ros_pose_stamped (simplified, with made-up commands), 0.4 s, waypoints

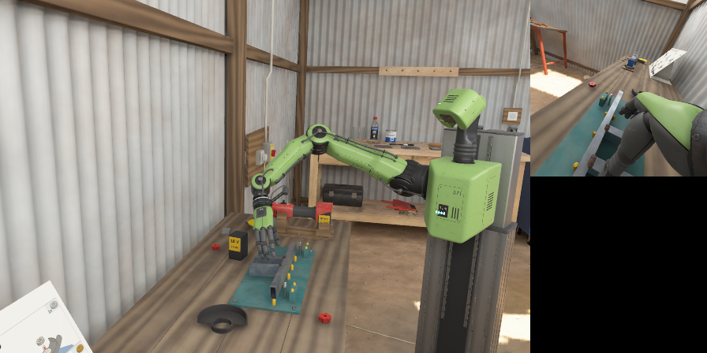R 493 -399 895, -12 28 -95, 85 53 5, 96, tips 15 -13 123, 21 105 124, 4 107 125, -13 107 122. Base. Camera 1451 452 1405, -71 -67 -21, -69 73 2
pose: {position: {x: 0.4932, y: -0.3989, z: 0.8953}, orientation: {x: -0.476, y: -0.865, z: -0.096, w: 0.124}}
gripper: {position: 0.0960}
thumb: {thumb_x: 0.0153, thumb_y: -0.0127, thumb_z: 0.1229}
index: {index_x: 0.0213, index_y: 0.1052, index_z: 0.1244}
middle: {middle_x: 0.0037, middle_y: 0.1065, middle_z: 0.1249}
ring: {ring_x: -0.0127, ring_y: 0.1067, ring_z: 0.1217}
base: {forward: 0.0000, left: 0.0000, turn_left: 0.000}

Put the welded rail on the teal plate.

pose: {position: {x: 0.4925, y: -0.3979, z: 0.8433}, orientation: {x: -0.487, y: -0.868, z: -0.063, w: 0.072}}
thumb: {thumb_x: 0.0153, thumb_y: -0.0127, thumb_z: 0.1231}
index: {index_x: 0.0213, index_y: 0.1055, index_z: 0.1245}
middle: {middle_x: 0.0038, middle_y: 0.1067, middle_z: 0.1249}
ring: {ring_x: -0.0126, ring_y: 0.1057, ring_z: 0.1213}
